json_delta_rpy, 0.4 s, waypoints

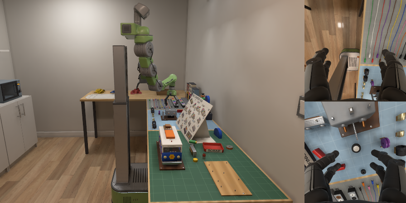R 347 193 905, -1 -1 -100, -97 24 0, 79, tips 19 -47 146, 18 47 146, -18 47 146, -18 -47 147. L 69 549 1005, 0 -1 -100, 100 1 0, 126, tips 18 74 147, 18 -74 147, -18 -74 147, -18 74 147. Base. Camera 88 -1735 1407, 4 97 -24, 100 -4 0

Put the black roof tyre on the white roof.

{"right": {"position": {"x": -4.6, "y": -2.7, "z": -88.3}, "rotation": {"roll": 0.3, "pitch": -0.4, "yaw": -1.6}, "grip": 0.63, "thumb": {"thumb_x": 0.0, "thumb_y": 0.1, "thumb_z": 0.0}, "index": {"index_x": 0.0, "index_y": 0.2, "index_z": -0.2}, "middle": {"middle_x": 0.0, "middle_y": -0.1, "middle_z": 0.0}, "ring": {"ring_x": 0.0, "ring_y": 0.2, "ring_z": 0.0}}, "left": {"position": {"x": -0.1, "y": -0.1, "z": -0.1}}}
